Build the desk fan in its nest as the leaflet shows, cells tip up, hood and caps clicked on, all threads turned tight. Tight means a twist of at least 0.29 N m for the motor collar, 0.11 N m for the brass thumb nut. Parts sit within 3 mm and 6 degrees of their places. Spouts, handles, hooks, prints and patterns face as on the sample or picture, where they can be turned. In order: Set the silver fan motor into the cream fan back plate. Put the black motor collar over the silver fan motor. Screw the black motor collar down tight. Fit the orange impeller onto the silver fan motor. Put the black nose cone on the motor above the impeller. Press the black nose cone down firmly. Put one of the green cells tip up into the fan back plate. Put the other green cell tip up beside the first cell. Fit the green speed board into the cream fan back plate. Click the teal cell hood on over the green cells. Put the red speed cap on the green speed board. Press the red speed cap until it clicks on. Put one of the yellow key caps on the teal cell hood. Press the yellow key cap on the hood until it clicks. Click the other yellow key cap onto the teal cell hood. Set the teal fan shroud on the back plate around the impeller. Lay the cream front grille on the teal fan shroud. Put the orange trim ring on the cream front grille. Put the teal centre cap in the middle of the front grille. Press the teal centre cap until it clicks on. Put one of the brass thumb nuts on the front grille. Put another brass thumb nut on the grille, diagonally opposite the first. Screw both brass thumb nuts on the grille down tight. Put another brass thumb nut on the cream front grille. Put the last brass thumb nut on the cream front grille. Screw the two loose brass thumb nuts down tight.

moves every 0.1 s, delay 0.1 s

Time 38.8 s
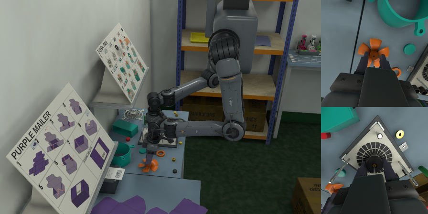C531 R489775642500600500576500565047e568705678 L482774581479598501502500600035e578704553

R499501501500551500500
R499501501500551500500
R499501501500549500500
R500500501500540500500
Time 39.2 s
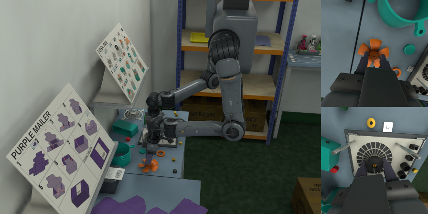C531 R488775642500600500600500493047e567704672 L482774581479598501502500600035e578704553

R500500501500529500500e499499496
R500500501500515500500
hold
hold
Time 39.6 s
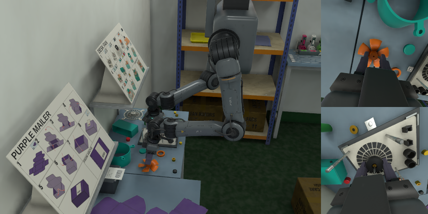C531 R488775642500600500594500466047e566704671 L482774581479598501502500600035e578704553

R500500501500500500510
hold
hold
hold
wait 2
